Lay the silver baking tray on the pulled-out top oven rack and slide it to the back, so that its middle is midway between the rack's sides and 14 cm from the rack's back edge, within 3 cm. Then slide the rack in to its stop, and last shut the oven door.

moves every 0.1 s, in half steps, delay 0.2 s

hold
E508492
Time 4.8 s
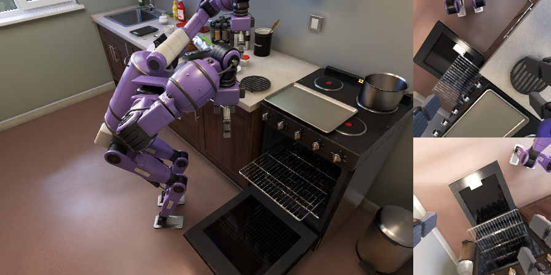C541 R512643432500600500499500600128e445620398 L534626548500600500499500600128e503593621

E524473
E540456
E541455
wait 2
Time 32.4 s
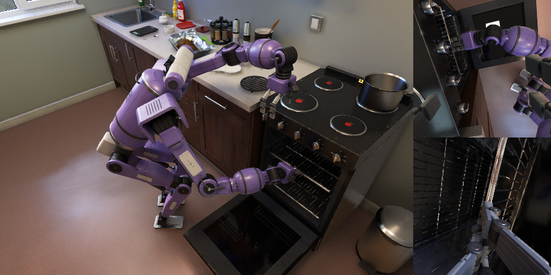C541 R615785502567550554539414531000e491751452 L574672494500600500422500437128e529634561

R436488449500500500540
R423490440500500500540
R417496437500500500540
R411512437500500502540
R411524441498498502540
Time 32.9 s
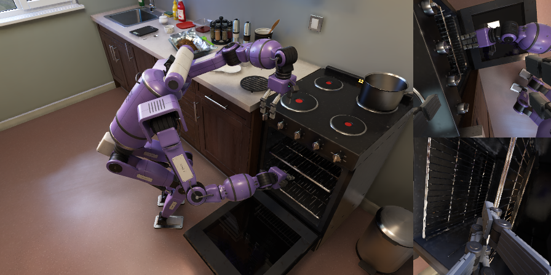C541 R599783489568551554540414531000e477753442 L574672494500600500422500437128e529634561

R412536447498498502540
R412542449498500502540
R412546451498500504540
R414544451496500504540
R414546451496498504540
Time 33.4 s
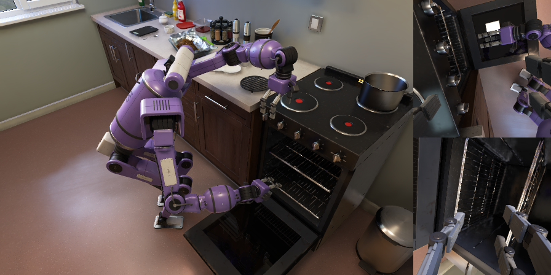C541 R575791474566553553541415533067e453752431 L574672494500600500422500437128e529634561

R414546449498498504532
R416546451498500504500
R414546451496500504500
R414546451496500504500
R414546451
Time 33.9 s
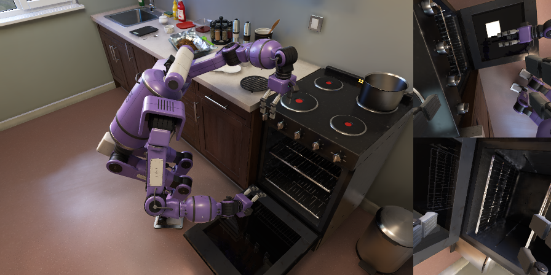C541 R551804461564557552544418535127e432748426 L574672494500600500422500437128e529634561

R414546453498500504500
R414546451496500504500
R416544451496500504500
R414544453496500504500
R414544451496500504500
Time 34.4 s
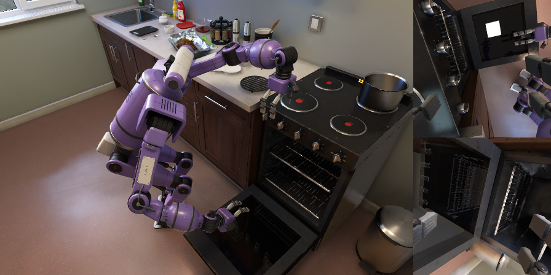C541 R527816447562560550547420538127e414745428 L574672494500600500422500437128e529634561

R414546451496500504500
R416546451
R414546451498500504500
R414546451496500504500
R416548451496500504500
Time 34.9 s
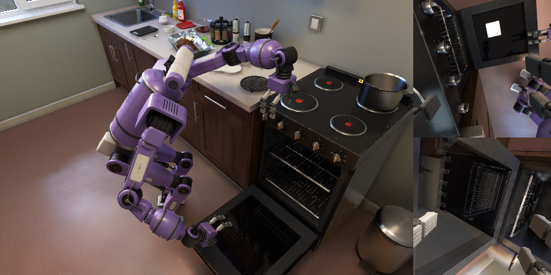C541 R504828434560563548549423540127e403743432 L574672494500600500422500437128e529634561

R425558456496500504500
R436570463496500504500
R457578473
R476580481
R489564491
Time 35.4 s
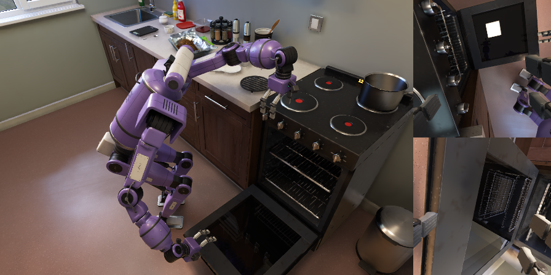C541 R483845422558566547552425542128e402745436 L574672494500600500422500437128e529634561

R493542495
R498520498
R500506498
hold
hold
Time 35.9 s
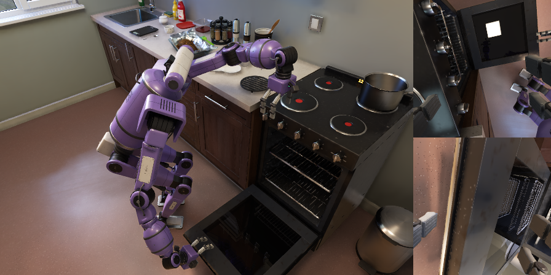C541 R480857420558566547552425542127e414752438 L574672494500600500422500437128e529634561

R511510507
R522522516
R533534527
R538538532
R536532530
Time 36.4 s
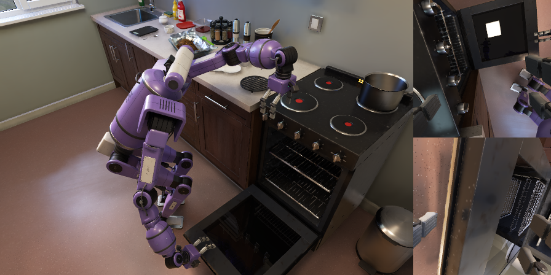C541 R483860422558567547552426542128e417753438 L574672494500600500422500437128e529634561

R529520523
R522500516
R515480512
R511460509
R513440511
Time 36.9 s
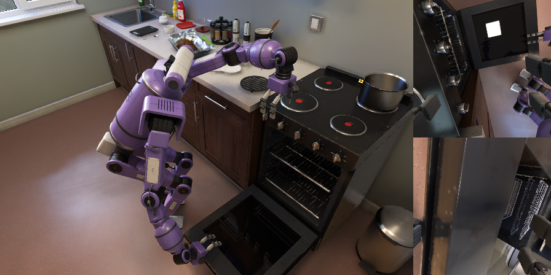C541 R491865428558567547552426542128e425757442 L574672493500600500422500437128e529634561

R515418512e424464482
R518400514502500498500e421454477
R522386516505500493500e427454480
R524382517509500491500e438456485
R526382521511500489500e448460488
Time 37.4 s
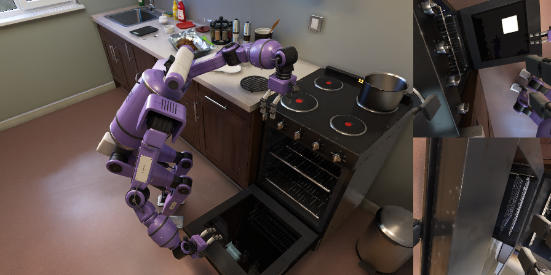C541 R493847429558566547552425541128e409750439 L574672493500600500422500437128e529634561

R529382523511500487500e457466491
R531382525512500485500e463468492
R535382526512500485500
R538382530512500485500
R540382532512500483500
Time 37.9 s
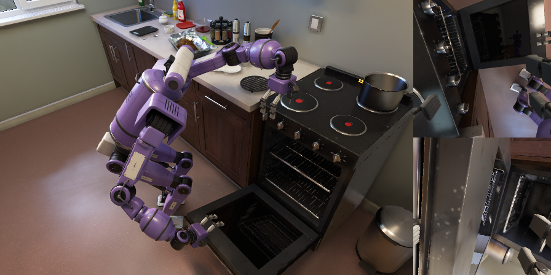C541 R497818433565556552544417534128e395740436 L574672493500600500422500437128e529634561

R544382533514498482500
R546384535516498482500
R548384537516500480500
R548384537516500478500
R549384539516500478500
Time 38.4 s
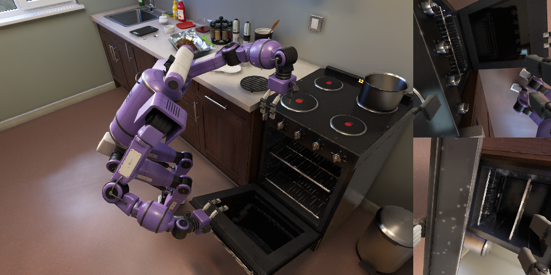C541 R504790439570543557534410526128e388733434 L574672493500600500422500437128e529634561

R551386539516500478500e508506499
R553390540516500480500e513508493
R555392542514500482500
R557396544508500485500
R560398548507500489500
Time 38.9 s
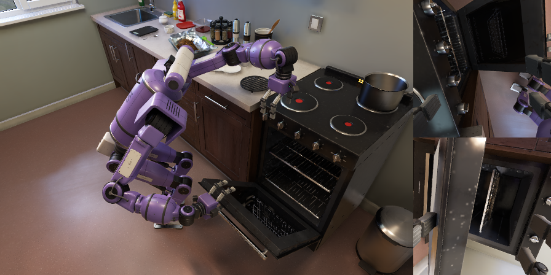C541 R516764448576525560520403515128e389733433 L574672493500600500422500437128e529634561

R564406549505500491500
R566410553505498491500
R571416557505500491500
R573422558507500491500
R575428560507500491500e590484444
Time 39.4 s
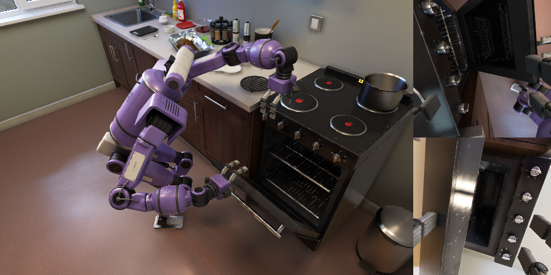C541 R532743461577518562514402511128e399733424 L574672493500600500422500437128e529634561

R571434557505500491460
R542442534505500491460
R504452504505500493460
R469484471
R451512453502500496460
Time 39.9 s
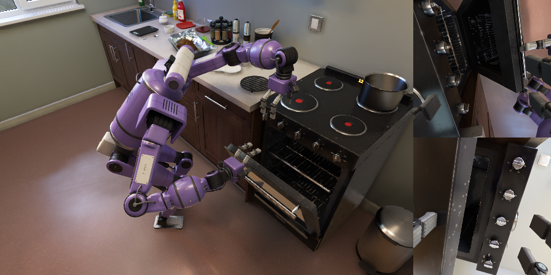C541 R547727473577511562509401507126e418728411 L574672494500600500422500437128e529634561

R452548449500500498460
R464574452502500500460
R473588457502500500460
R480590464504500498460 L500500500
R492590481507500493466
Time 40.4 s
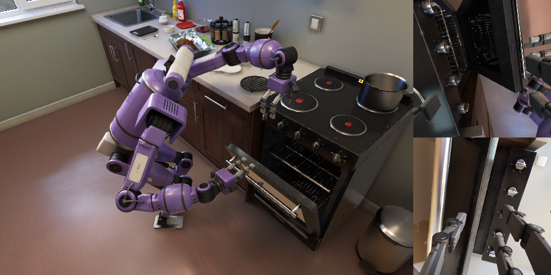C541 R537737461578509562507400505043e405736423 L574672494500600500422500437128e529634561

R510590499509500489500
R528580521511500487500
R544564535511500487500
R555534546507500491500
R562508550e552524512
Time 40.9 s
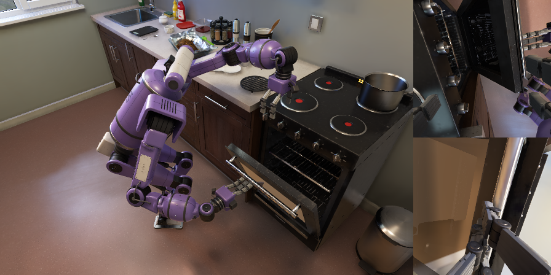C541 R539760460578496563497400497000e409753443 L574672494500600500422500437128e529634561

R562494550500500500500e546514501
R555490544500502500500e542512501
R546490535e534508500
R542488534
R551480541498500502500
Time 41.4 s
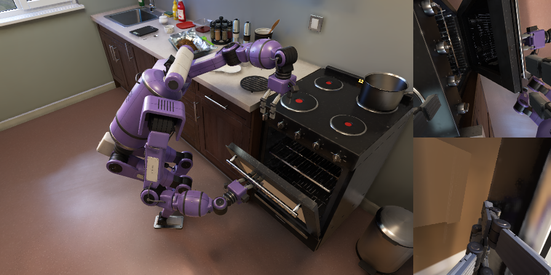C541 R554762472578491562493400494000e423760449 L574672494500600500422500437128e529634561

R557478546
R566474553496500502500
R571474557496500504500
R571476557496500504500
R566480553496500504500
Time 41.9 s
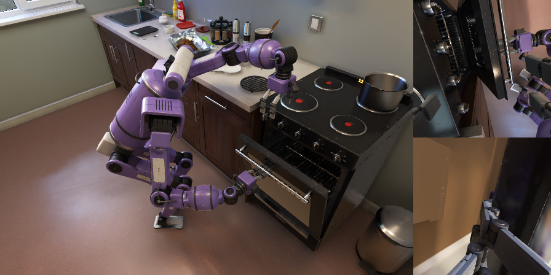C541 R568756483578494563495400496000e434762447 L574672494500600500422500437128e529634561

R555482544
R544488533498500502500
R538492530498500502500
R535494528498500502500
R531496525498500502500 L500500500
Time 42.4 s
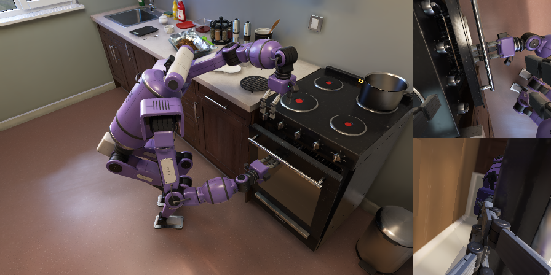C541 R583752495578497563498400498000e451761444 L574672494500600500422500437128e529634561

R526498519
R524500519498500502500e530492495
R524498519e530490495
R522500518
R518498514
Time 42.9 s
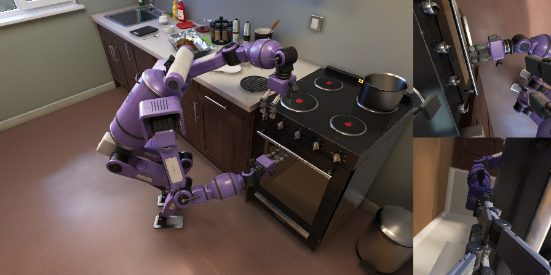C541 R591751502578499563500400499000e461759444 L574672494500600500422500437128e529634561

R509500509
hold
hold
hold
hold
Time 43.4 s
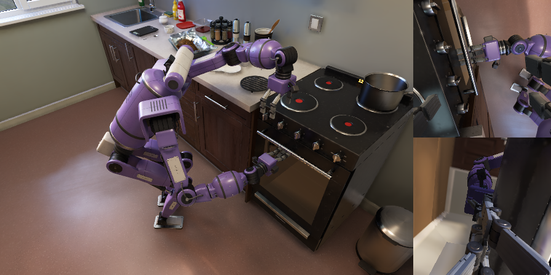C541 R594751504578499563500400499000e465758445 L574672494500600500422500437128e529634561

hold
R491500493
R478500482
R460500466
R445500456
R434500447
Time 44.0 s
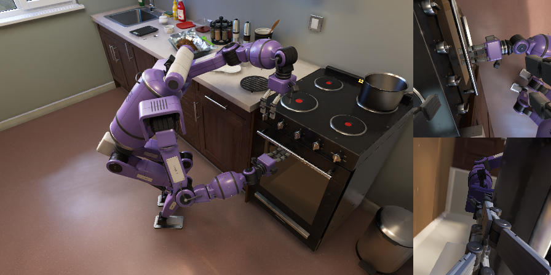C541 R592751502578500562500400500000e462758444 L574672494500600500422500437128e529634561

R429500443500500500540
R427500442500500500540
R427500442500500500540
R432500445500498500540
R440500452500498498540
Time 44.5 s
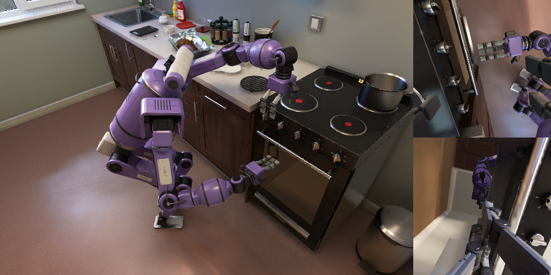C541 R574751488578500562500400500000e443757438 L574672494500600500422500437128e529634561

R458500466500500498540
R474500479502500500540
R487498489502500500540
R496500496500500500540
R500500500500500500540
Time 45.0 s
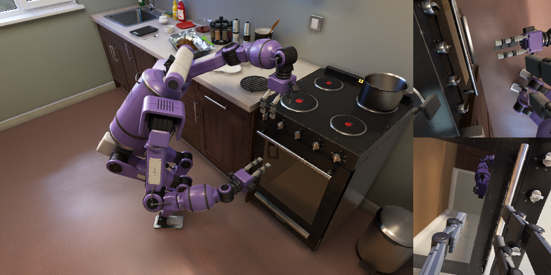C541 R560751477578500562500400500061e428755437 L574672494500600500422500437128e529634561

R502500500500500500531
hold
R500500500
hold
hold
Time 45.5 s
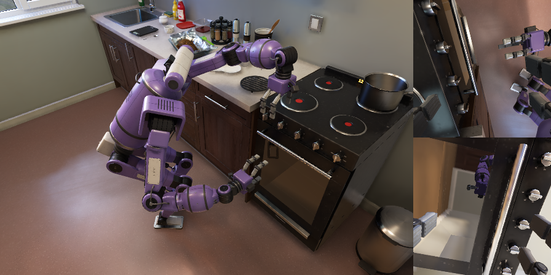C541 R560751477578500562500400500128e427755437 L574672494500600500422500437128e529634561

hold
hold
hold
hold
hold
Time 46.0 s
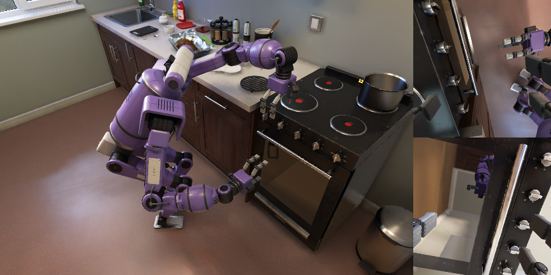C541 R560751477578500562500400500128e427755437 L574672494500600500422500437128e529634561

hold
hold
hold
hold
hold
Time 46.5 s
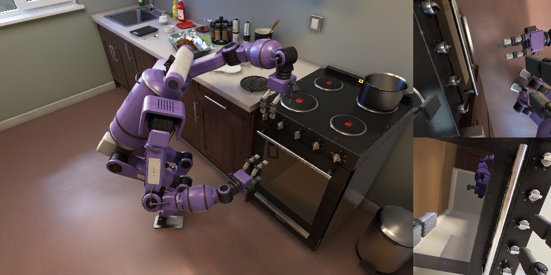C541 R560751477578500562500400500128e427755437 L574672494500600500422500437128e529634561

done
